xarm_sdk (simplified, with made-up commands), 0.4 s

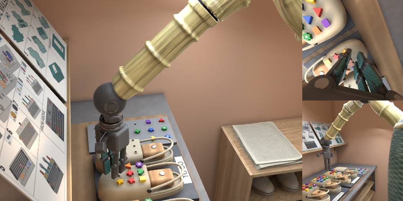R 806 -124 138, 0 0 -100, 83 -55 0, 18. Camera 657 692 870, 4 -85 -52, -100 -5 0
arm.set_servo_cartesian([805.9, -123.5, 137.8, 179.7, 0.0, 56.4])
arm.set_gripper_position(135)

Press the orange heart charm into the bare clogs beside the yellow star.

arm.set_servo_cartesian([806.1, -123.7, 132.2, 180.0, -0.2, 56.5])
arm.set_gripper_position(93)
